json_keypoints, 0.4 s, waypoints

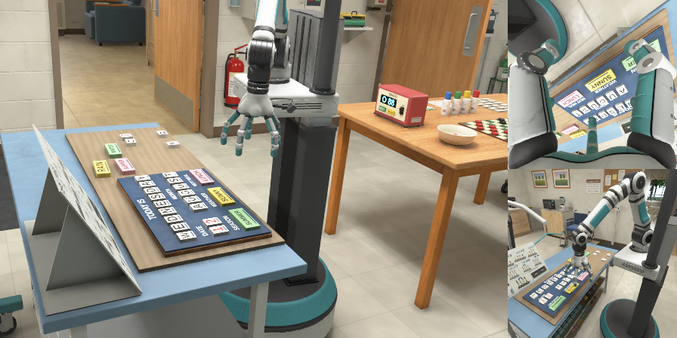R 272 440 196, 3 2 -100, 99 14 3, 147, tips 0 -82 147, 77 -25 147, 48 66 147, -48 66 147, -77 -25 147. Base. Camera 769 1767 684, -33 -87 -37, -94 33 7
{"arm": {"points": [268.5, 437.8, 315.7, 189.1, 427.9, 193.3, 354.1, 451.8, 198.1], "thumb": [0.0, -82.1, 147.2], "index": [77.1, -25.0, 146.9], "middle": [47.8, 65.5, 147.1], "ring": [-47.7, 65.6, 147.1], "little": [-77.1, -24.9, 147.2]}, "base": [0.0, 0.0, 0.000]}

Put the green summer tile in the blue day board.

{"arm": {"points": [268.9, 438.6, 315.6, 183.8, 427.4, 193.4, 359.4, 452.8, 197.8], "thumb": [0.0, -89.4, 147.1], "index": [85.6, -28.0, 146.4], "middle": [52.6, 73.0, 146.1], "ring": [-52.8, 73.2, 146.2], "little": [-85.2, -28.2, 146.2]}, "base": [0.0, 0.1, 0.000]}
